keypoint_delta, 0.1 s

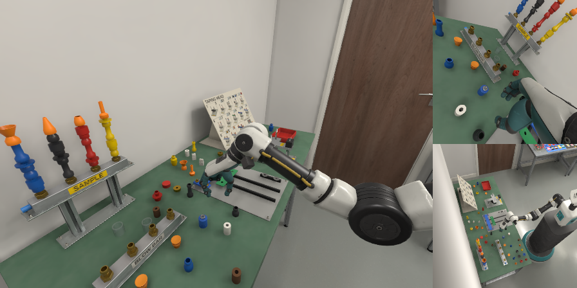R -1 420 494, 1 100 0, -99 1 11, 43, tips 15 18 124, 23 75 125, 6 76 126, -10 40 66, -22 39 59. Base. Camera 510, -1 44 90, 100 1 0

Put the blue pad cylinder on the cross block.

R466506466503501503493500498t500500500i500500500m500500500r500500500l501500499 B500500500
